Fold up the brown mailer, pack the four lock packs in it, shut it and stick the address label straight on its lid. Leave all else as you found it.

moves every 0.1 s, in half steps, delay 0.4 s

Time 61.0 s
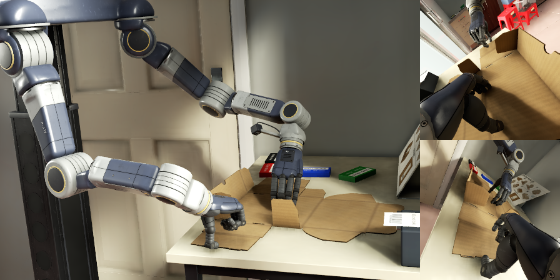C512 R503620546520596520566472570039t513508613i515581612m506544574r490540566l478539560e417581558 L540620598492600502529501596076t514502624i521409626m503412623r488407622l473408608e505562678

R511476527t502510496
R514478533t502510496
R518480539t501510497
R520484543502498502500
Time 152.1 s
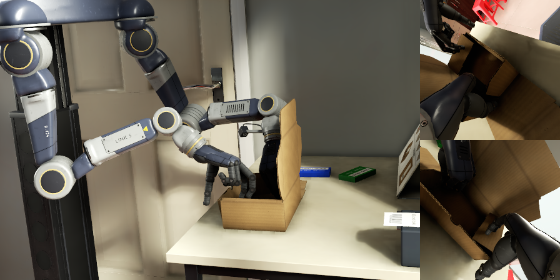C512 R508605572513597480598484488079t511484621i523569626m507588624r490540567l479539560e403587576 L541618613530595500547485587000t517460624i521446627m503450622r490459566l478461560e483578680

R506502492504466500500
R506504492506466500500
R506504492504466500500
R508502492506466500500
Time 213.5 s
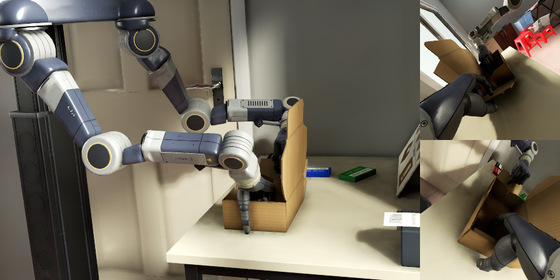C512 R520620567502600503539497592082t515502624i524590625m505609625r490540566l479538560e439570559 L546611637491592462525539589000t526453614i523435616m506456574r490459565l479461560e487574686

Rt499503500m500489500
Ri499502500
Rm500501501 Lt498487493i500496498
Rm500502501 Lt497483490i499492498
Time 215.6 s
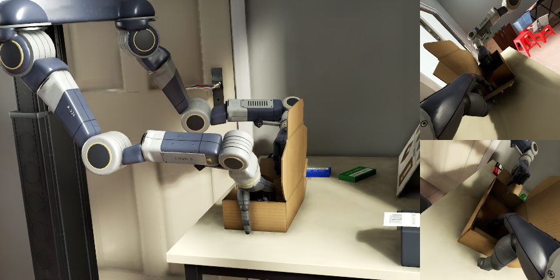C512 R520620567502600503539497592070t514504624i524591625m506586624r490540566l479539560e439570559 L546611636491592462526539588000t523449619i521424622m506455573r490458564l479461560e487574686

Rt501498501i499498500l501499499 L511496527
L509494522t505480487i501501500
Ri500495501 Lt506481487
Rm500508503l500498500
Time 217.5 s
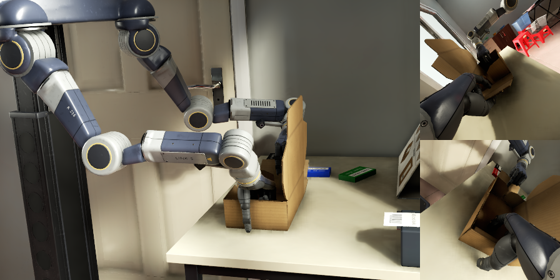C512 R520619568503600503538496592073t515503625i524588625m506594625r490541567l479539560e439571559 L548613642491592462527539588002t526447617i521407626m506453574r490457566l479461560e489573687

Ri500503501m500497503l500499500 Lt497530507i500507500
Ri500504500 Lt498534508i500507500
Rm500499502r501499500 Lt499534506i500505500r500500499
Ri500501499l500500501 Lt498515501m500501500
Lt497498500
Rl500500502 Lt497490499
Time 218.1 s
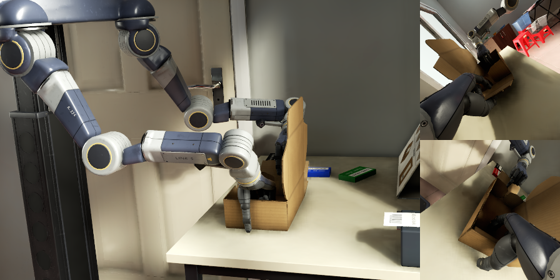C512 R520620568503600503538496593072t515503625i524589626m506591626r490540565l478538558e439571559 L549613643491592462526539588006t525453620i521411626m506453575r490457567l479461560e489572688

Rr500499501l500500502
Lt499494499
Rm500499501l500500503
Rm500498501r500499501
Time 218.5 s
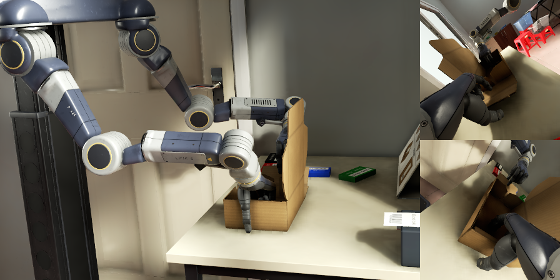C512 R520620568503600502538497592073t515503625i524591625m506591626r490540565l479539558e439571559 L549612643490592462524539589033t522482625i521416626m506453575r490457567l479461560e489572688

hold
Rl501500503
Rr500499502
Rm500497501
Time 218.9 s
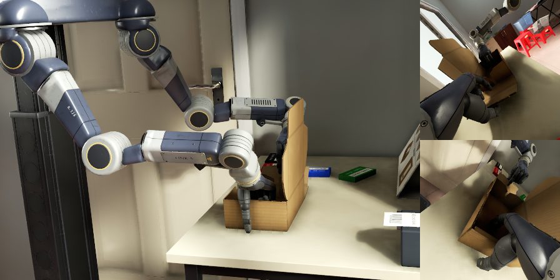C512 R520620568503600502538497592074t515503625i524591625m506592626r490540565l478539559e439571559 L549612643490592462524539589023t521473624i521416626m506453575r490457567l479461560e489572688

Rm500496501r500498502l501499503
Rl501499504 L498498496
hold
Rm499495502
L500500498
hold
R490530493m499494501l501500504 L500496498496500502500
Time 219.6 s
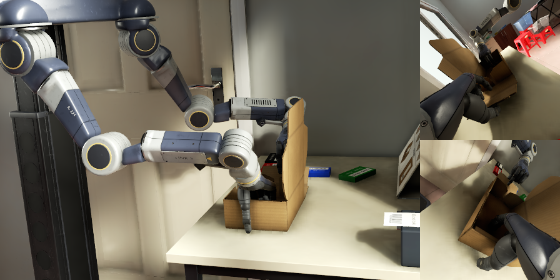C512 R520620568503600501538498592074t515503625i524591625m507592625r490541566l479539559e439571559 L549612643490592462524539589023t520472624i521416626m506454575r490457567l479461560e489572687

R492530494 L500492496486500505500
R494530496l501500505 L500484494478500505500
R496530496 L497474490476502505500
R496528496l501500503 L495470488476502505500
Ri499500500 L495470486480500507500
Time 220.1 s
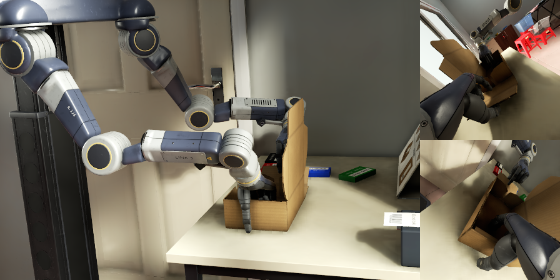C512 R520620568503600501538498592074t515503625i524591625m507592625r490540566l479539559e439571559 L549612643489591460524542588023t520472624i521416626m506454575r490457567l479461560e489572687

Rt499501500m498496502 L495480488486500505500t499499501
Rr500501499l500500499 L498492492494500502500t499498501
Rl500500498 L500498496t499496500
Rt499502500m497497503 Lt500495499
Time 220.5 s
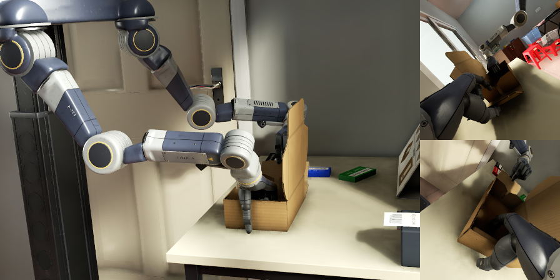C512 R521620568502600502538497592073t516502624i524590625m507590625r490539568l479539563e440570559 L548606640485582444522558578023t520473624i521416626m506454575r490457567l479461560e491571687

Ri500501501l500500498 Lt501495498
Rl500500498 Lt502496497
Lt502499498
Rt499503500i500499500 Lt502501498
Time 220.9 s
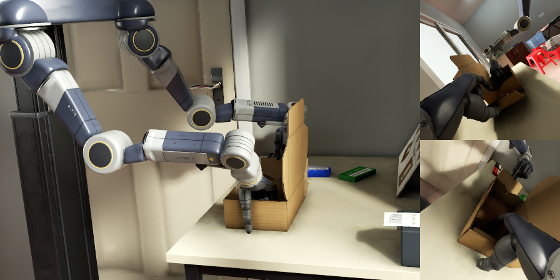C512 R521620568502600503538497592073t515502624i523590625m507590625r490540567l479539562e440570559 L547604639483579441521562576022t520472625i521416626m506454575r490457567l479461560e491572686

Ri500499499m497498502 Lt503505500i500504500
Lt508506501i501513500
Rt499503500 Lt509506502i502515500
Rm497499502 Lt507500501i501518497
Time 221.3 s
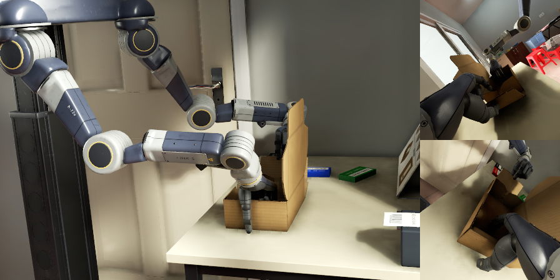C512 R521620568502600503538496592074t515502624i523591626m507590625r490540566l479539560e440570559 L547604639483579441521562576019t521469623i521416626m506454575r490457567l479461560e491572686

Rt499504500 Lt500479498i500518495
Lt493466490i499517494
Rm497499503 Lt487461484i499516493
Lt487462477i499516492
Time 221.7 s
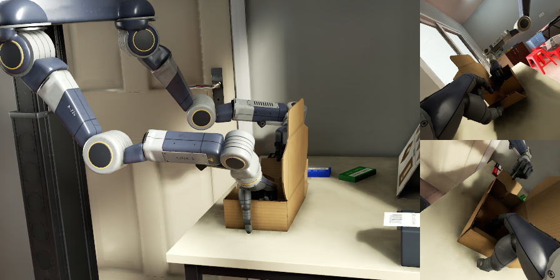C512 R521620568502600503538496592073t515502624i523590625m507590625r490540566l479539560e440570559 L547604639483579441521562576020t529476624i522429626m506454575r490457567l479461560e491572686

Rt500503501 Lt490464474i498516492
R494528496 Lt497466472
Rm497500503 Lt504468472
Lt512473476
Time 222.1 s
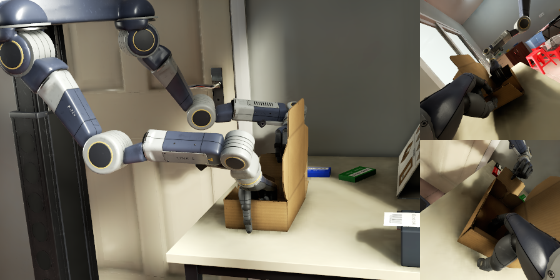C512 R521620568502600503538496592072t515503624i523590625m506590625r490540566l479539560e440570559 L547604639483579441521561576000t521453620i522441622m506454575r490457567l479461560e491572686

Lt513475478i501525489
Rm498500502 Lt512476479
L498504500508500496500
Rt500502500 L496508498518502493500e493502510
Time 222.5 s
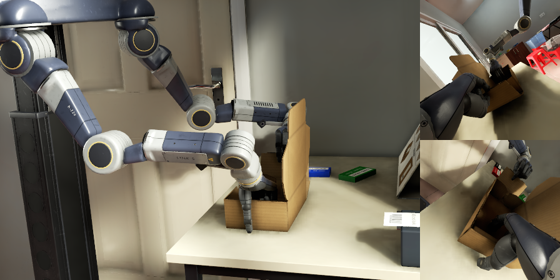C512 R521620568502600503539496592071t515504625i523590625m506590625r490540566l479539560e440570559 L547604639483579441521562576000t509443614i519434623m506453574r490457567l479461560e491572686

Rm498500502 L496512498524502493500
L496514498526502493500
Rt500501499m498501502 L494514494528502493500
L494514492532504492500
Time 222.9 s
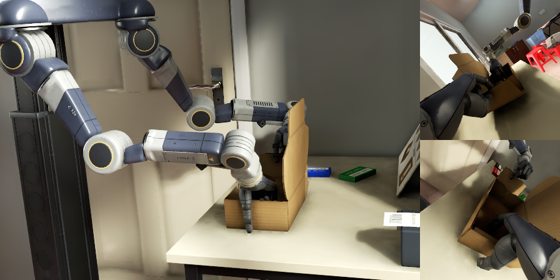C512 R521620568502600503538496592072t515504625i523590625m506590625r490540566l479539560e440570559 L548604639485581444521558578000t516443614i529435623m506453575r490457567l479461560e490572686

Rt500501500 L491514488536504490500
L489514481538502490500
L487512475538502490500
L484508471538504490500
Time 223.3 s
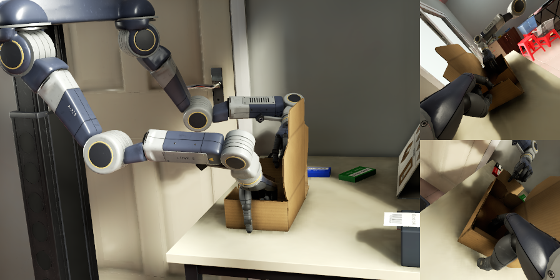C512 R521620568502600503538496592072t515503624i523590625m506591625r490540566l479539559e440570559 L548607639490591460523541588000t517443614i530434623m506453575r490457567l479461560e488573687

Rm498501503 L484508469538504490500
Rl500499501 L484510469538502492500
L485512473536502492500
L487512475536504490500
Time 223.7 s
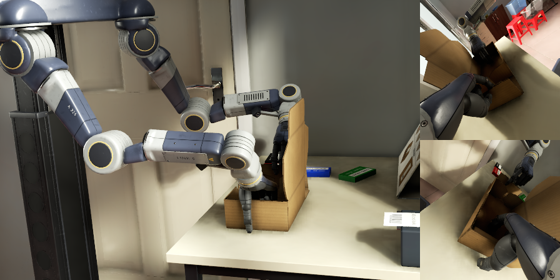C512 R521620568502600503538496592072t515503624i523590625m506590625r490540566l479539559e440570559 L546609635497599486525515596000t517442614i530434623m506453575r490457567l479461560e487574686

Rm498502503 L487512477534504490500
Rt500500501 L489512481530502492500t512479481
L491508486520502497500t513479481
L492504492
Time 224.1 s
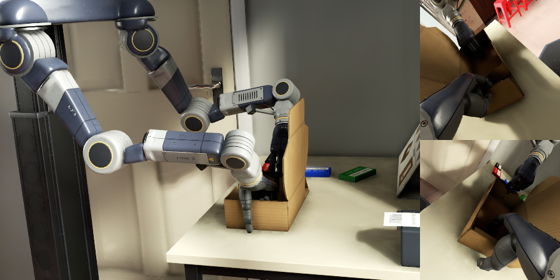C512 R521620568503600503538496592072t515503624i523590625m506590625r490540566l479539560e440570559 L544611630504599512525487596000t516441612i530434623m506453575r490457567l479461560e488574684

Rm498503502 L494498502492504506500
Rt499500499l500501499 L497490514480504509500
Rm498504502 L503486526473502511500
L506486534469502514500e491498524
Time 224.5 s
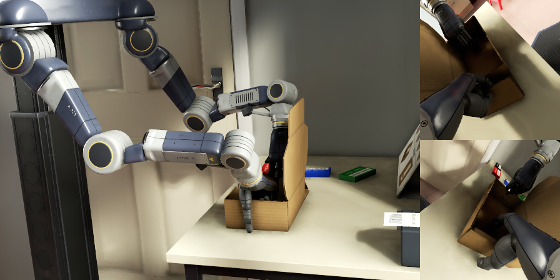C512 R521620568502600503538496592071t515503625i523590625m506590625r490540567l479539560e440570559 L544612628510595530524469592000t519441613i531434623m506453575r490457567l479461560e491573681

L508490538467504514500
Rt500499500 L510494540467504512500
Rl501499500 L510498536468502510500
Rt500499500 L508502530472502507500
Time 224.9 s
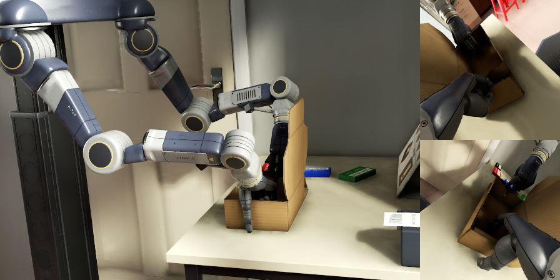C512 R521620568502600503538496592071t515504624i523590625m506591625r490540567l479540560e440570559 L545610631505599514525486596000t521441612i531434624m506454575r490457567l479461560e489574683

L505502520484502505500
Rt500498500 L501502510
L498502504500502500500
Rm497504502
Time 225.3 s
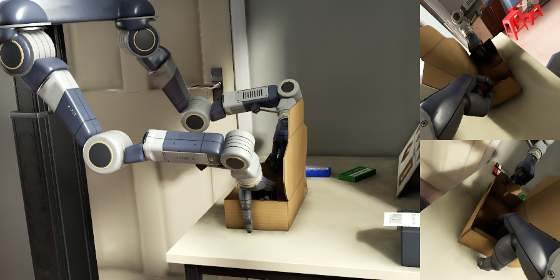C512 R521620568502600503538496592072t515504624i523590625m507591625r490540566l479540560e440570559 L547608637497599488526513596000t522441613i532432624m506454575r490457567l479461560e487573687

hold
Lt506487489i490523491m500503499r500503500
Lt497519507i489512496m500502498r500502499l500500498
Lt494523508i487513495m500501497r500500497l501500497
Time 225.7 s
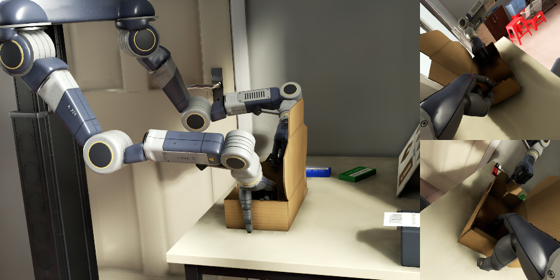C512 R521620568502600503538496592072t515503624i523590625m507590625r490540566l479539559e440570559 L547608639496598482525518595000t522441613i532432624m506454575r490457567l479461560e487573687

Rm497505503 Lt496510504i491520492m500500497r500500497
L502500500t498494496i496511496m500500497r500500497l501499497
Rm498505503 L500482500t500491495i499508496m500500497r500500497
L500460500i499506497m500500497l500500498
L500448502t501493497m500500497r500500497l500500498
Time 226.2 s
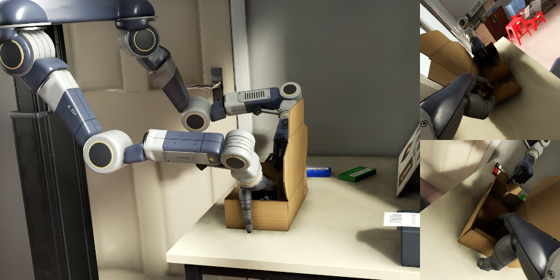C512 R521620568502600503538496592072t515503624i523590625m506590625r490540566l479539559e440570559 L547608639495598482526518595000t520455618i523439622m506455573r490459565l479461558e487573688

L500448502496500502500m500500497r500500497l500500498
Rl500499501 L498452506486502505500i501508496m500500497l500499498
L497458510478502507500m500500497r500499497l500499498
L493466512470502510500t498536504i497471502m500501503r500501502l500500502
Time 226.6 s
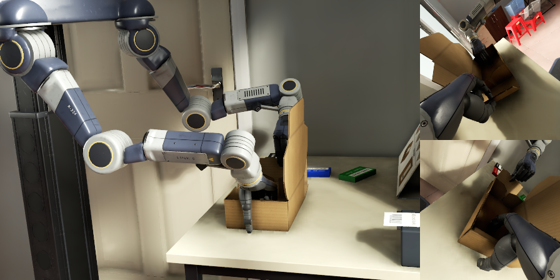C512 R521620568502600503538496592072t515503624i523590625m506590625r490540567l479539560e440570559 L547604639496598483526518595000t517459619i518445619m506455569r490459562l479460555e488573688

Rm498506502 L493470510466504510500t499528497i498475490r500501507l500501507
Rl500499500 L494482506476502507500t498523488i498479490
Lt498507487i500494490m500500506
Lt499502491i500498497
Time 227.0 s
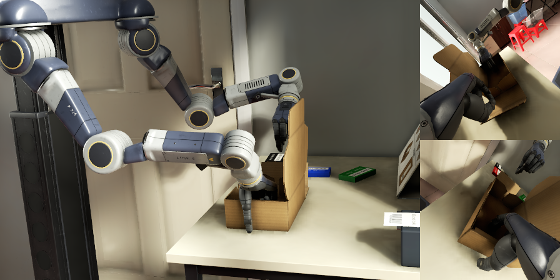C512 R521620568503600503538496592073t515502624i523590625m506590625r490540567l479539560e440570559 L547594640493596474526527592000t518457619i518447618m506455566r490458559l479459553e490571689

Rm498506503
Rt500500501 Lt500500498
Rm498507503
Li500499501
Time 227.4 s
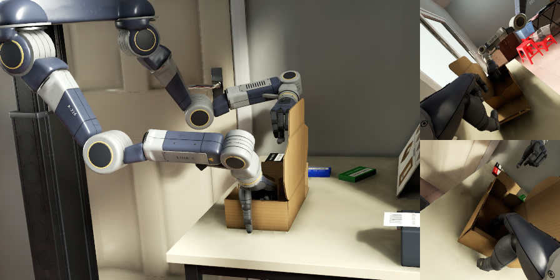C512 R521620568503600503538496592073t515502624i523590625m506590625r490540567l479539560e440570559 L545589642488590458526544586028t516483611i516423609m506456570r490460565l478461559e489572689

Rl499500500 Lt501503506i500495508m500500508
Lt503512514i502485516m499492529
Rt499500499 Lt499521516i505477515m499464547
Lt497524510i505479508m500440541
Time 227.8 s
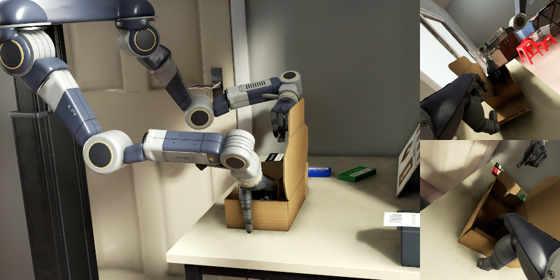C512 R521620568503600503538496592073t515502625i523590625m506590625r490540567l479539560e440570559 L545589642487590458526544586029t515484607i516422608m506456574r490459566l478460560e489572689

Rm499507502 Lt499517503i504490501m501453523
Rl500499500 Lt500508499i504496499m501468504
Rt501500500 Lt501503499m501488499
hold
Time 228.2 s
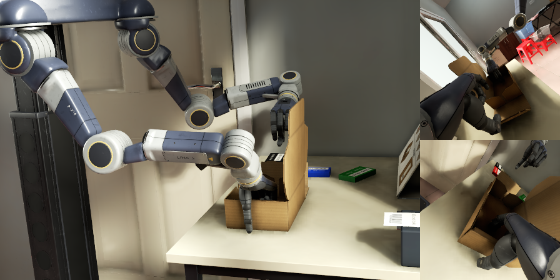C512 R521620568503600503538497592072t515503625i523590625m506591625r490540567l478539560e440570559 L545589642487590458526544586052t517495620i517406623m505449603r490459566l478460560e489572689

Lm500497500
hold
Rl500499500
hold
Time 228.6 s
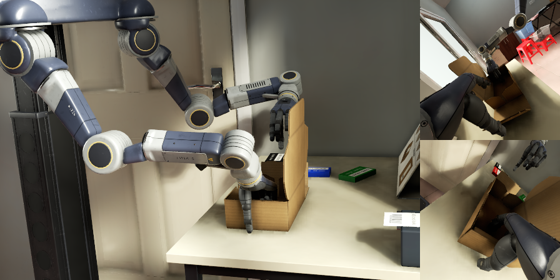C512 R521620568503600503538496592073t515503624i523590625m506591625r490540567l478539560e440570559 L545589642487590458526544586096t516511623i523398625m506396625r490459566l478460560e489572689

Rm498508502
Rt501501500l501499500
hold
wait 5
Rl500499501
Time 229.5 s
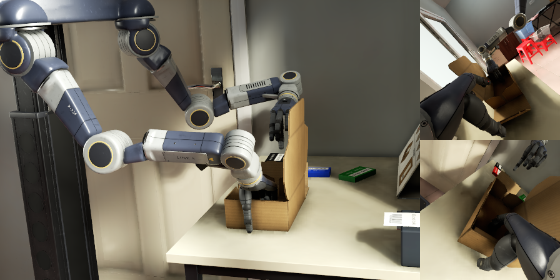C512 R521620568503600503538496592073t515503624i523590625m506591625r490540567l479539560e440570559 L545589642487590458526544586096t515512623i523397625m506393625r490459566l478460560e489572689

hold
hold
hold
Rl500498501
hold
Rt500500501
Rt499500500
Rm498509502
hold
Rl501499501
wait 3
Rl500500501
hold
hold
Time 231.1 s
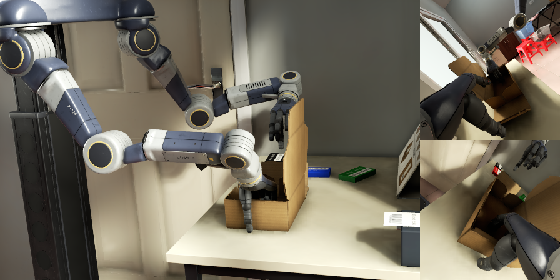C512 R521620568503600502538497592072t515503624i523590625m506591625r490540567l479539560e440570559 L545589642487590458526544586096t515512623i523397625m506393625r490459566l478460560e489572689

hold
hold
Rl501499500
Rt501499500 Li500498499
hold
hold
Rm498509503
hold
Rl500498500
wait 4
Rm498510502
hold
hold
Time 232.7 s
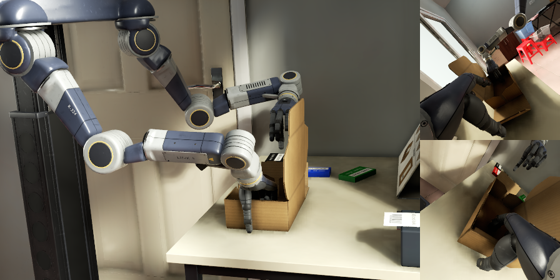C512 R521620568503600503538496592073t516503624i523590625m506590625r490540567l479539560e440570559 L545589642487590458526544586096t515512623i523399626m506393625r490459566l478460560e489572689

Rt499500500m498511502l500499500
hold
hold
hold
Rl501500500
hold
hold
Rm498511502
Rl500499500
hold
Rt500501500
hold
hold
Rl500498500
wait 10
Rl501499500
hold
hold
hold
hold
Rm498512501l500499500
hold
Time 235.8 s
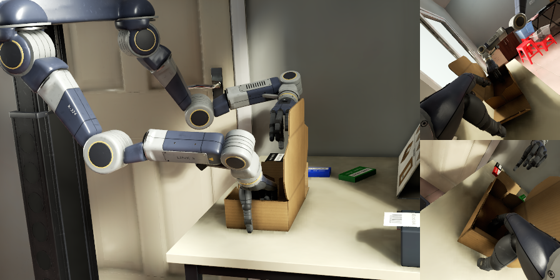C512 R521620568503600503538496592072t515503624i523590625m506591625r490540567l479539560e440570559 L545589642487590458526544586096t515512623i523398626m506393625r490459566l478460560e489572689

hold
Rt500499500m498512502
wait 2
L504504506494502500500t500494502i501500500m500503500
Rt501500500 L509508512488502503500t500484502i500508500m500511500
L509510514486500505500t500483501i500509500m500512500
Ri501500501 L507508514488500505500i500508499m500512500
Rm498511503 L505508514488500505500t499491499i500508499m500512500
L505510512488500503500t499487500i500510500m500512500
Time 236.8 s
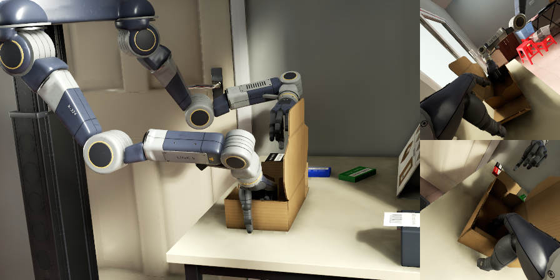C512 R521620568503600502538497592073t515503624i523591625m506591625r490540567l479539560e440570559 L546590642487589456526545585096t515511623i523399626m506394625r490459566l478460560e489571689

Ri501501500l500498500 L505512512490500503500t500484500i500511500m500512500
L503512510492500502500t500487500i500512500m500512500
L502514508496500502500t500492500i500511500m500512500
L502514508t500499500i500507500m500505500
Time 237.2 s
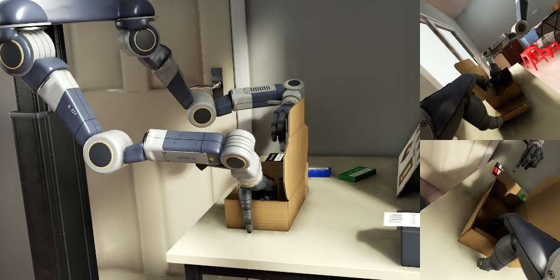C512 R521620568503600503538497592073t515503624i523590626m506591625r490540567l479539560e440570559 L547591645484584448525555580070t515494624i523410625m506409625r490459566l478460560e491570690

Ri499500500 L502514506t500499500i500505500m500505500
Rm499512502 L502516506t501497499i500503499m500503499
L502516504t502482496i499509498m500510497r500500498l501500498
Rm499513502 L502514504t500495499i500503499m500503499r500501500l501500500
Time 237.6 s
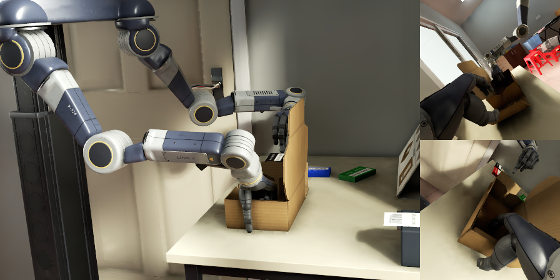C512 R521620568503600503538496592073t515503624i524591626m506590625r490540567l479539560e440570559 L548594648483580442523560576039t515478624i523424626m506424625r490459566l478460560e492569690

L502514504t501484496i499509498m500508498r500500498l500500498
Rl500499500 L502514504t499509502i501497501m500496502r500500501l500500501
L502516504r500500501
L502518504m500495502
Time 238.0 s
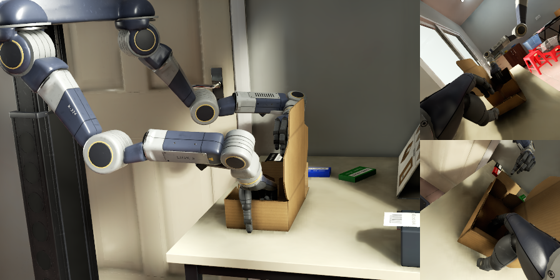C512 R521620568503600503538496592073t515503624i524591626m506590625r490540567l479539560e440570559 L548598649482580442523560576028t516474623i523430625m506430624r490459565l479460559e493568690

L502524504
L502528504
Rm498513501 L500534502
L500536500
